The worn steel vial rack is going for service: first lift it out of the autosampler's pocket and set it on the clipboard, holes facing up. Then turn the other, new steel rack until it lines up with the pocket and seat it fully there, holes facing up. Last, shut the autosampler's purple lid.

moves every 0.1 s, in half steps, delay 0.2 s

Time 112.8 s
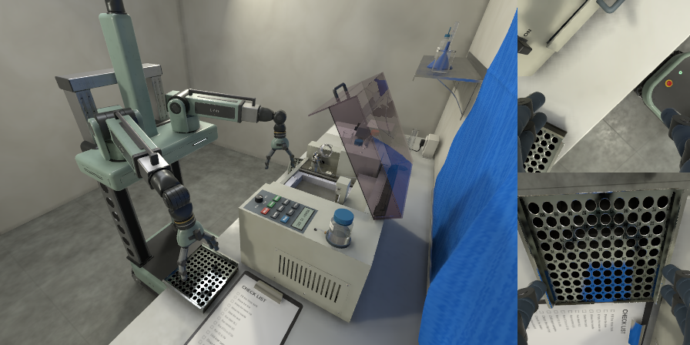C532 R453670381518598489553500585121t500430646i512568647m488568646e426605406 L528659519504599484402501482121t500570646i512432647m488432647e501596533

L605502599502520499500
L606504596502524499500
L606504596500528500500
L608506596500534500500
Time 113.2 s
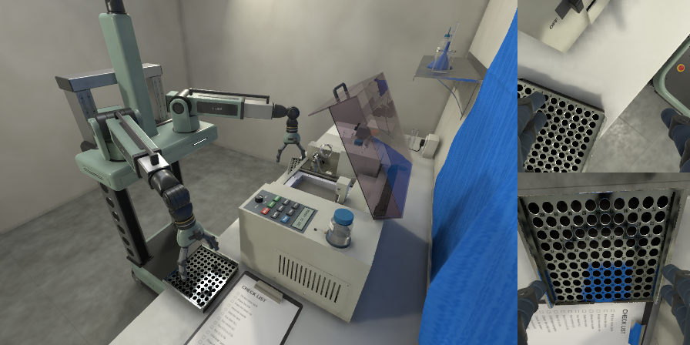C532 R453670381518598489553500585121t500430646i512568647m488568646e426605406 L546659538502598483400501494121t500570646i512432647m488432647e518597546

L605508594501540502500
L593524587501540502500
L576538572501534502500
L548550547500522500500
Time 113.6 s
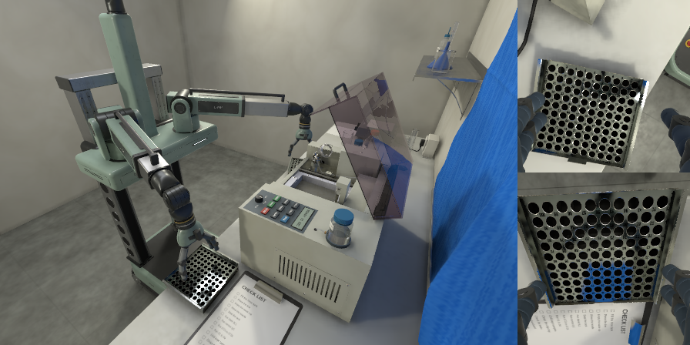C532 R453670381518598489553500585121t500430646i512568647m488568646e426605406 L563660553498598483401500513121t500570646i512432647m488432647e537598559

L525550524
L508536508
hold
hold
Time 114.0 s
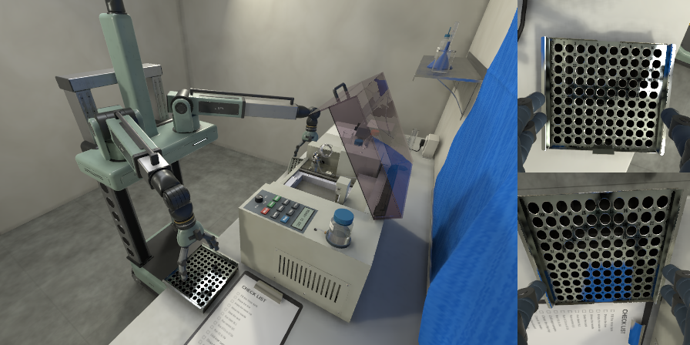C532 R453670381518598489553500585121t500430646i512568647m488568646e426605406 L571668561495598483403500525121t500570646i512432647m488432647e549604567

hold
hold
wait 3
R497500499 L499498498
hold
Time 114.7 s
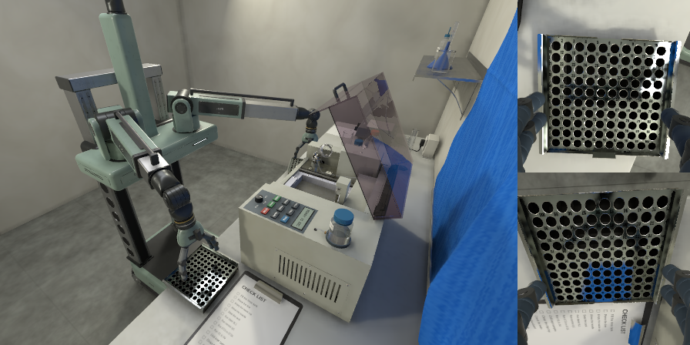C532 R453670381518598489553500585121t500430646i512568647m488568646e426605406 L571670560496598483403500525121t500570646i512432647m488432647e550606567

hold
R496512495 L494510500
R494526492500502500500 L490524502
R493538490 L486538502
R494544492 L486542502
R495542493 L490542502
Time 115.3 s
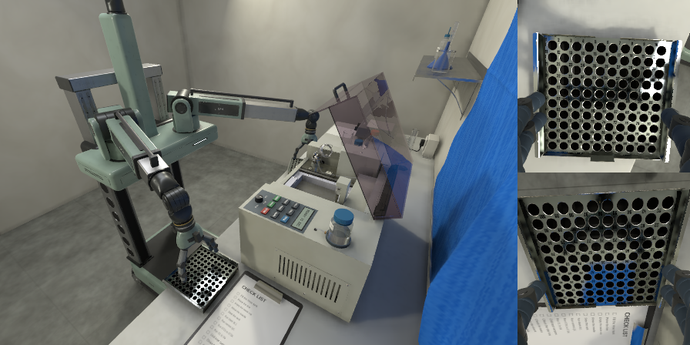C532 R453671381518598489553500585121t500430646i512568647m488568646e425606406 L571671561495598483403500525121t500570646i512432647m488432647e549608567

R497540497 L494538500
R499534498 L498532501
R500528500 L498528501
R500518500 L498518501
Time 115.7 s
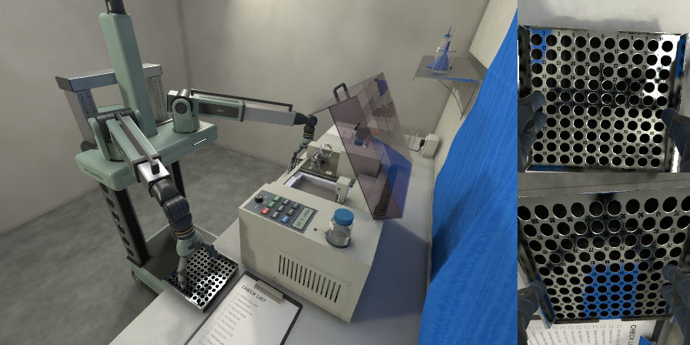C532 R452678380518598489553500584121t500430646i512568647m488568646e425612405 L569678561496598483403500525121t500570646i512432647m488432647e547613568

hold
hold
hold
R500506500t500495500i500506500m500506500 L499504498t500505500i500494500m500495501
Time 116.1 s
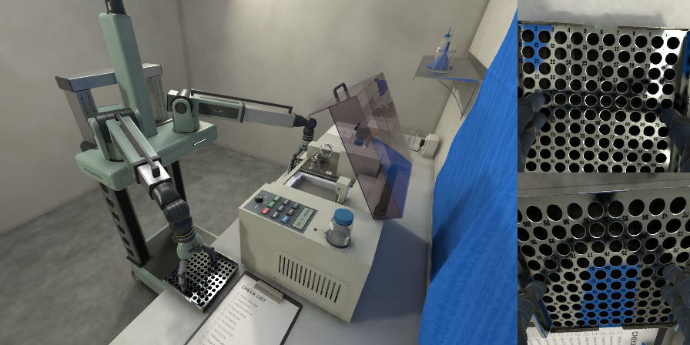C532 R452682380518598489554500584121t500430646i512569647m488568646e425615404 L569682561496598483403500525121t500570646i512432647m488431646e547616568

R500508500t500492499i500510498m500509499 L499506498t500508498i500491498m500491498
R500510500t500493498i500510497 L501508497t500507498m500491498
R500508500m500503499 L500508500t500506498
R497508499500500500500t500496498 L500508500500498500500t500505498m500497499
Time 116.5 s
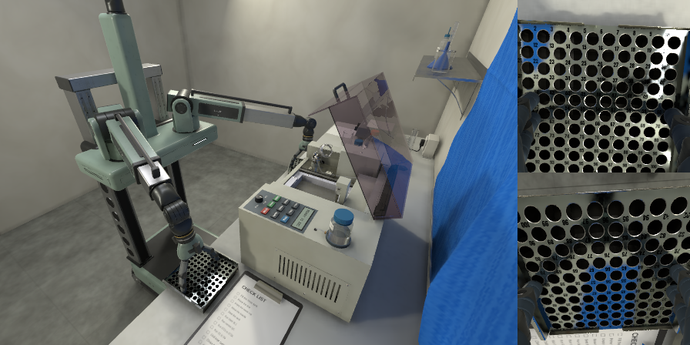C532 R452682380518598490553499585126t500425646i512577645m488576646e425615404 L569682561496598483403501525126t500574645i512425646m488424646e547617568

R497508499502500499500t500496498 L498508501499498498500t500504498
R497510497504500498500t500495498 L497508499498500496500m500501500
R498510496506500498500t500496498i500499500 L497508499498500494500t500503498
Ri500498501 Lt500502499m500501500
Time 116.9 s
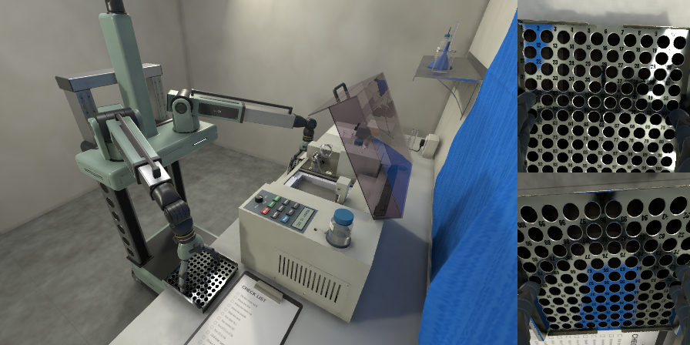C532 R452683380518598489554500584126t500423644i512580644m488577645e425616405 L569683561496598483403501525126t500578644i512423645m488420644e547617568

Rt500498499i500498501 Lm500501500
Ri500498501 Lm500501500
Ri500497501 Lt500499501m500501500
Rt500501500 Lt500498501
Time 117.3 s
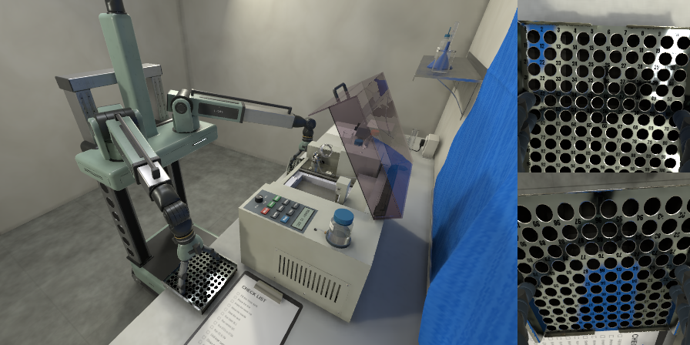C532 R452683380519598490553499585126t500420643i512579644m488577645e425616404 L569683561497598482403502525126t500581642i512423645m488422645e546617568

Rt500502501 Lt500497502
Rt500497498i500502499m500505497 Lt500501499i500495497m500495497
Rt500484488i500516489m500517489 L500508500t500515488i500482489m500481487
R500510500t500480483i500522485m500519488 Lt500519483i500481488m500476483
Rt500478481i500525482m500520486 L502508499t500521482i500479486m500474481
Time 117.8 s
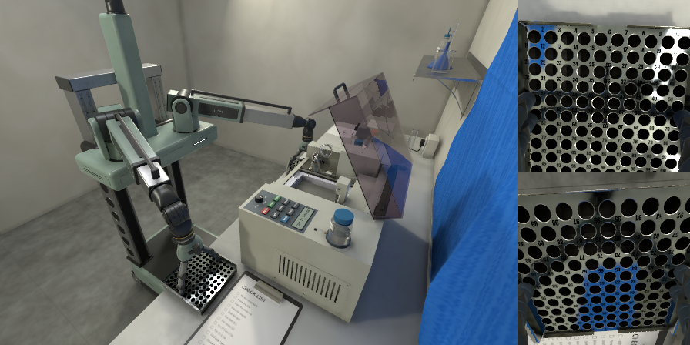C532 R452683379519598490553498585126t500419642i512579644m488578645e425616403 L569683561498598482403502525126t500582642i512422644m488422644e546617568

R501508502504500498500t500476481i500528480m500523484 L502506499500500496500t500523482i500477484m500471480
R502506504t500474481i500530478m500525482 L504506498t500526482i500475481m500469477
R502506504t500473481i500532476m500528480 Lt500527482i500472480m500467475
R502506504t500470480i500534473m500530478 L506506498t500528481i500470478m500465471
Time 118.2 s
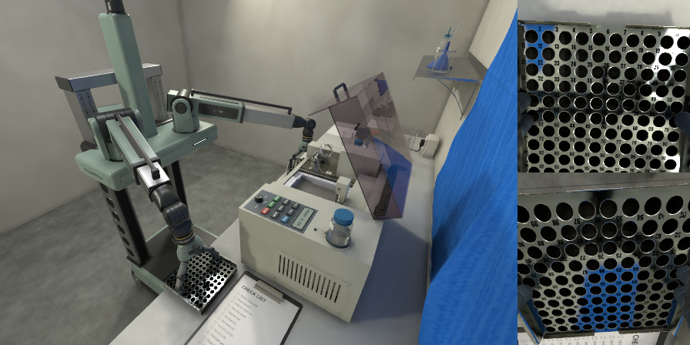C532 R452683380519598490553498585126t500420637i512580641m488580642e425616403 L569683561497598482403502525126t500580637i512420642m488420641e546618568

Rt500468479i500536470m500532476 L506506498498500496500t500530480i500468476m500464467
R502508504t500465477i500537465m500533473 L507508497t500532478i500467472m500462462
R503508503506500498500t500463474i500536465m500534468 L507508497t500535476i500465467m500463462
R503500503t500461471i500536465m500533468 L507498497500500494500t500537474i500464464m500465464
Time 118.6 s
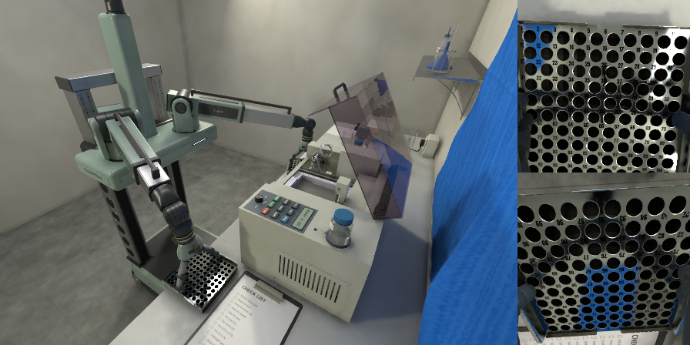C532 R452683380519598490553498585126t500423638i512582644m488583642e425616404 L569683561498598483403502525126t500577638i512417642m488418644e546618568

R503488501t500459467i500534466m500534465 L506486498t500539473i500463462m500466466
R502476499t500457465i500532468m500533467 L506474498t500540470i500465463m500468467
R500464500t500455463i500531469m500531469 L504464498t500543467i500466466m500470469
R497458499t500453460i500528471m500531468 L500458500t500545464i500471470m500472470
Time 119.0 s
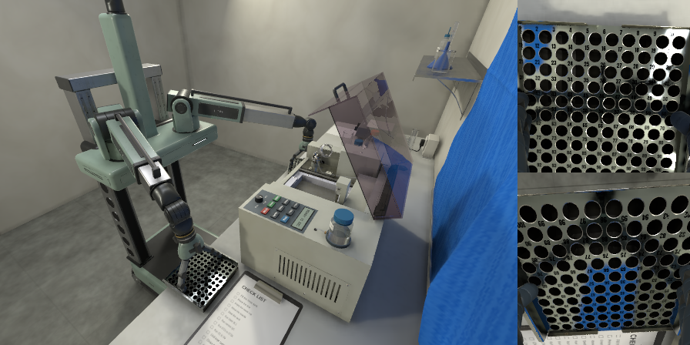C532 R452683380518598490553499585126t500424640i512584643m488584643e425616405 L569683561497598482403502525126t500576640i512417643m488417643e547617568

R497460499t500453460i500527472m500529469 L498460501t500545462i500472471m500474471
R498472501i500525474m500528470 L498470501t500546460i500472470m500475472
Rt500454460i500524475m500527471 Lt500546459i500473471m500475472
Ri500523475m500526472 Lt500545461i500474472m500474472
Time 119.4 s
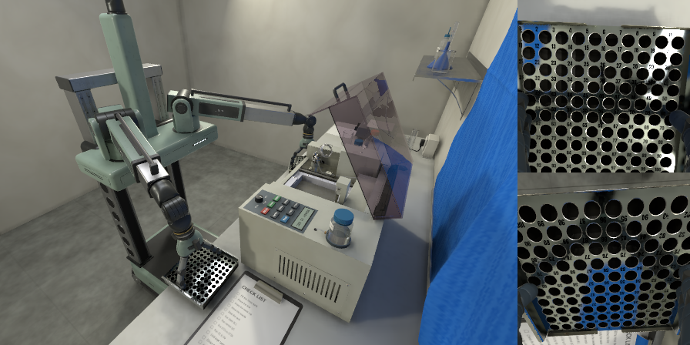C532 R452678380519598492553496585126t500424640i512583643m488583643e425611404 L570678561500598482403504525126t500576641i512417643m488417644e546613568

Rt500457461i500525474m500527471 Li500474472m500473471
Rt500458462i500527473m500528471 Li500472471m500472470
Ri500528472m500529470 Lt500542461i500472470m500471470
Ri500528472m500530470 Li500471470m500471470
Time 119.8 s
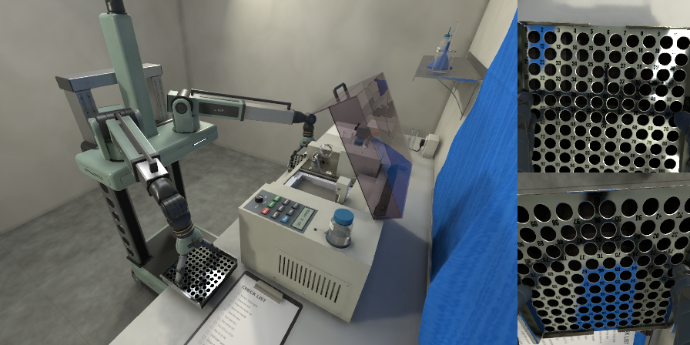C532 R452676381520598492553496585126t500419638i512578646m488578646e424610404 L570676561500598482403504525126t500580639i512421646m488421646e545611568

Rt500460463i500528472m500530470 Lt500542462i500471470m500471470
Rt500460463i500528472m500530470 Li500471470m500471470
Rt500460463i500528472m500530470 Li500471470m500470470
Rt500460463i500528472m500530470 Lt500541462i500471470m500470470
Rt500460463i500528472m500530470 Lt500541462i500471470m500470470
Rt500460463i500529472m500530470 Li500471470m500470470
Rt500460463i500529472m500530470 Lt500541463i500471470m500470470
Rt500460463i500529472m500530470 Lt500541463i500471470m500470470
Rt500460463i500529472m500530470 Lt500541463i500471470m500470470
Rt500460463i500529472m500530470 Lt500541463i500470470m500470470
Rt500460463i500529472m500530470 Lt500541463i500470470m500470470
Rt500460463i500529472m500530470 Lt500541463i500470470m500470470
Rt500460463i500529472m500530470 Li500470470m500470470
Rt500460463i500529472m500530470 Lt500541463i500470470m500470470
Rt500460463i500529472m500530470 Li500470470m500470470
Rt500460463i500529472m500530470 Lt500541463i500470470m500470470
Rt500460463i500529472m500530470 Li500470470m500470470
Rt500460463i500529472m500530470 Lt500541463i500470470m500470470
Rt500460463i500529472m500530470 Li500470470m500470470
Rt500460463i500529472m500530470 Lt500541463i500470470m500470470
Rt500460463i500529472m500530470 Li500470470m500470470
Rt500460463i500529472m500530470 Lt500541463i500470470m500470470
Rt500460463i500529472m500530470 Li500470470m500470470
Rt500460463i500529472m500530470 Lt500541463i500470470m500470470
R497482499t500460463i500529472m500530470 Li500470470m500470470
R499464498499500498500t500460463i500529472m500530470 Lt500541463i500470470m500470470
R514454481t500460463i500529472m500530470 Li500470470m500470470
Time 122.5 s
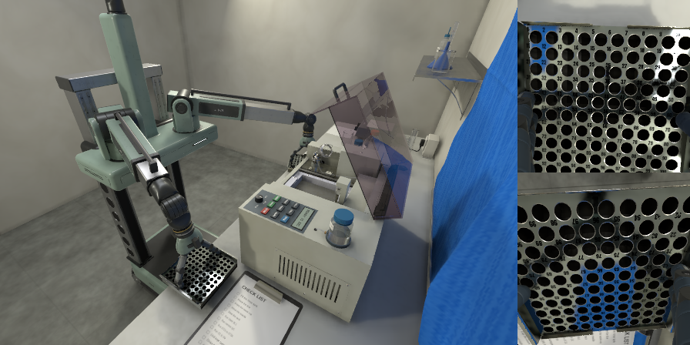C532 R452676381520598492553496585126t500418637i512577647m488577647e424610404 L570676561500598482403504525126t500581638i512422646m488422646e545611568

R537454458499502498500t500460463i500529472m500530470 Lt500541463i500470470m500470470
R561466433t500460463i500529472m500530470 Li500470470m500470470
R577480415t500460463i500529472m500530470 Lt500541463i500470470m500470470
R588490406t500460463i500529472m500530470 Li500470470m500470470
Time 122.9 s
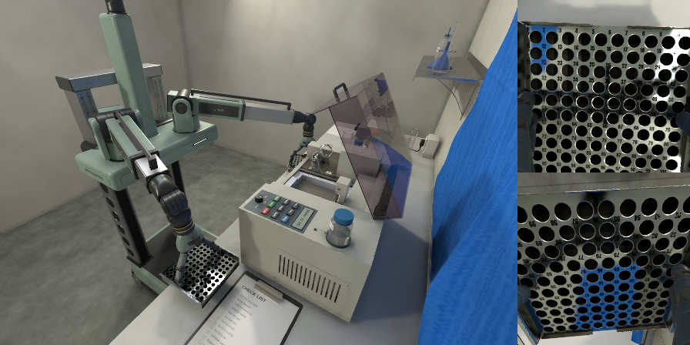C532 R456670377520598492554496584126t500418637i512577647m488577647e426606402 L570676561500598482403504525126t500581638i512422646m488422646e545611568

R591496403500502500500t500460463i500529472m500530470 Lt500541463i500470470m500470470
R591498401t500460463i500529472m500530470 Li500470470m500470470
R591498401499502498500t500460463i500529472m500530470 Lt500541463i500470470m500470470
R587506407499502498500t500460463i500529472m500530470 Li500470470m500470470
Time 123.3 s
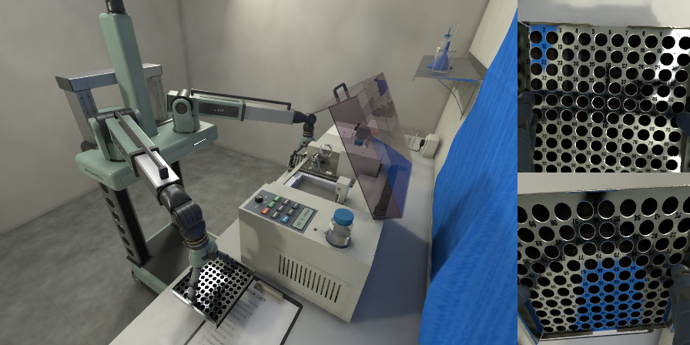C532 R468669364520598492554496584126t500418637i512577647m488577647e439605388 L570676561500598482403504525126t500581638i512422646m488422646e545611568

R577518415t500460463i500529472m500530470 Li500470470m500470470
R557536439t500460463i500529472m500530470 Lt500541463i500470470m500470470
R532552463t500460463i500529472m500530470 Li500470470m500470470
R515552483t500460463i500529472m500530470 Li500470470m500470470
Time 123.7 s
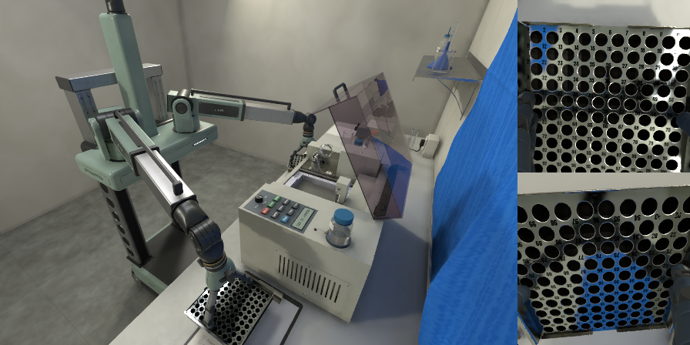C532 R483671347520598492555495583126t500418637i512577647m488577647e453607372 L570676561500598482403504525126t500582638i512422646m488422646e545611568

R503544497t500460463i500529472m500530470 Li500470469m500469469
R500530500t500460463i500529472m500530470 Lt500540463i500470470m500469470
R498520501t500460463i500529472m500530470 Lt500541463i500470470m500470470
R498512501t500460463i500529472m500530470 Li500470469m500470469
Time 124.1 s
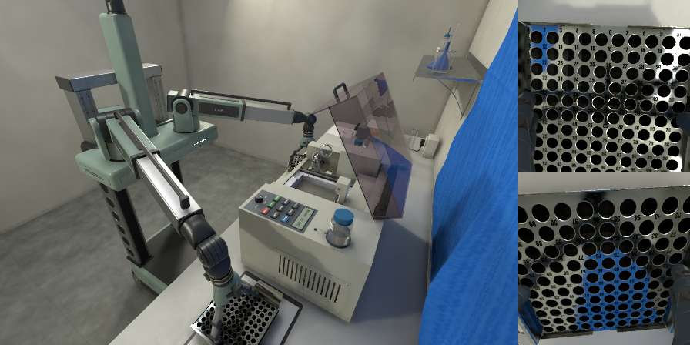C532 R486680344520598492555495583126t500418637i512577647m488577647e457615367 L570676561500598482403504525126t500582637i512422646m488422647e545611568

Rt500460463i500529472m500530470 Li500470469m500469469
Rt500460463i500528472m500530470 Lt500540463i500469469m500469469
Rt500460463i500529472m500530470 Lt500540463i500469469m500469469
Rt500460463i500529472m500530470 Lt500540463i500469469m500469469
Rt500460463i500529472m500530469 Lt500540463i500469469m500469469
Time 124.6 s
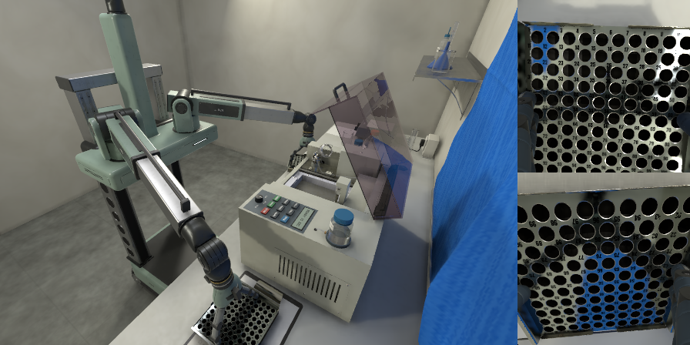C532 R486682344521597492555495583126t500418637i512577647m488577647e457617367 L570676561500598482403504525126t500582637i512423647m488423647e545611568

Rt500460463i500529472m500530470 Lt500540463i500470469m500469469
Rt500480489i500518486m500519484 Lt500540463i500470469m500469469
Rt500494501i500508495m500508495 Lt500540463i500469469m500469469
Rm500508495 Lt500540463i500469469m500469469
Rt500495499i500509496 Lt500540463i500469469m500469469
Rt500492496i500508495m500507496 Lt500540463i500470469m500469469
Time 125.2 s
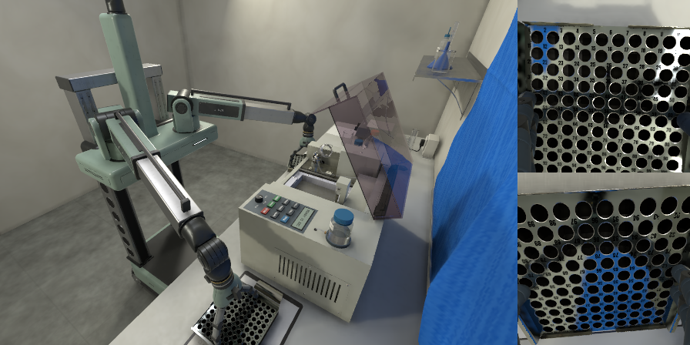C532 R486682344520598491555496583126t500417640i512577645m488578645e457617367 L570676561500598482403504525126t500582637i512423647m488423647e545611568

Ri500507495 Lt500540463i500470469m500469469
Rt500491496m500506496 Lt500540463i500469469m500469469
Lt500540463i500469469m500469469
Lt500540463i500469469m500469469
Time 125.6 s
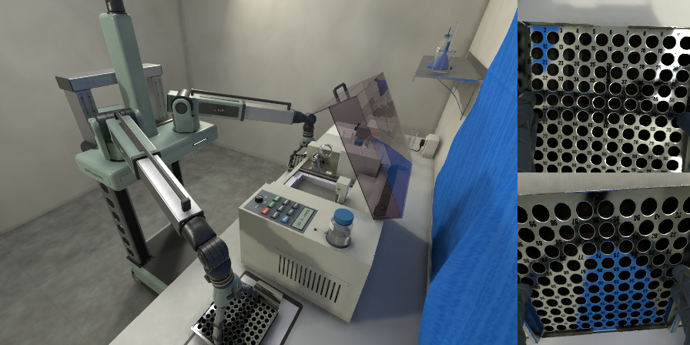C532 R486682344520598491555496583126t500417641i512577644m488578644e457617368 L570676561500598482403504525126t500582637i512423647m488423647e545611568

Lt500540463i500470469m500469469
Lt500540463i500470469m500469469
Lt500540463i500469469m500469469
Lt500540463i500469469m500469469
Lt500540463i500469469m500469469
Lt500540463i500470469m500469469
Lt500540463i500470469m500469469
Lt500540463i500469469m500469469
Lt500540463i500469469m500469469
Lt500540463i500469469m500469469
Lt500540463i500470469m500469469
Lt500540463i500470469m500469469
Lt500540463i500469469m500469469
Lt500540463i500469469m500469469
Lt500540463i500469469m500469469
Lt500540463i500470469m500469469
Lt500540463i500470469m500469469
Lt500540463i500469469m500469469
Lt500540463i500469469m500469469
Lt500540463i500469469m500469469
Lt500540463i500470469m500469469
Lt500540463i500470469m500469469
Lt500540463i500469469m500469469
Lt500540463i500469469m500469469
Lt500540463i500469469m500469469
Lt500540463i500470469m500469469
R497492499t500511504i500492503m500492503 L497484499t500540463i500470469m500469469
R497472499 L497464499t500540463i500469469m500469469
R496446502t500510504 L492434497498498501500t500540463i500469469m500469469
